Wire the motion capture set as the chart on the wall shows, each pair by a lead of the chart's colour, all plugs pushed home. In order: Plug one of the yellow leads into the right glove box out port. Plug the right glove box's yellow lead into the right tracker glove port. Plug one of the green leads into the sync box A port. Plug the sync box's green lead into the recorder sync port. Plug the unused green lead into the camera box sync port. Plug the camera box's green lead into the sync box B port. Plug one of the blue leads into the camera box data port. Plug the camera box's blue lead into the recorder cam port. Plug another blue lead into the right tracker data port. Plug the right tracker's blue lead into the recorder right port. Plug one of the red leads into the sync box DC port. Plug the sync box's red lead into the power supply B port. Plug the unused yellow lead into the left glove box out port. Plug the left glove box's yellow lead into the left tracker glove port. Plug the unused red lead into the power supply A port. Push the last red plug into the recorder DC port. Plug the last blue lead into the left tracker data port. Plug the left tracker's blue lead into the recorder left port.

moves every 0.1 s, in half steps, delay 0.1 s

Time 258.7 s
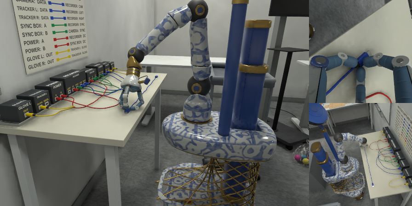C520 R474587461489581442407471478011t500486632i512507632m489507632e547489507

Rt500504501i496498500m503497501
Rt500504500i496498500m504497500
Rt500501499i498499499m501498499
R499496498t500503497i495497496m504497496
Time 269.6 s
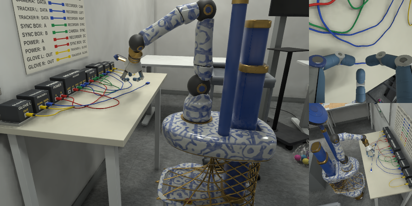C520 R471573538481580557574473562022t500480633i517509633m484510633e557488508

R565512581498528496500
R561520574499526498500
R548522558499520498500
R533522539499514498500
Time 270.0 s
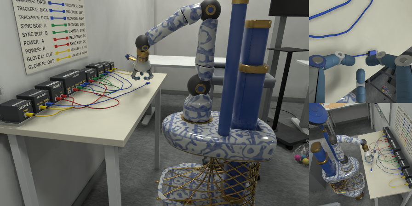C520 R485576554494581558584472547022t500480633i517509633m484510633e561489509

R515514519
R507506508
hold
hold
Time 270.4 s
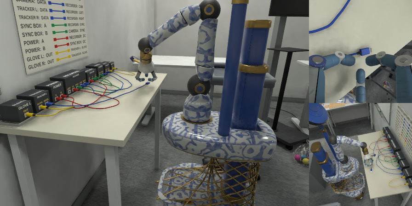C520 R489579560498582558586472542022t500480633i517509633m484510633e561489509

hold
Re495500487
R500498500e493500479
Re492500477
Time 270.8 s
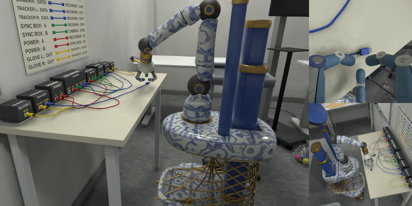C520 R489579560498582558586472542022t500480633i517509633m484510633e561489508

R500498500502500499500e493502479
Re492502477
Re492502477
Re491502475
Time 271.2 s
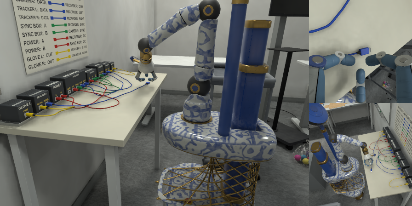C520 R489579560498581558586471542022t500480633i517509633m484510633e559489503

Re492502473
Re491504471
Re490504469
R500500500e488506466
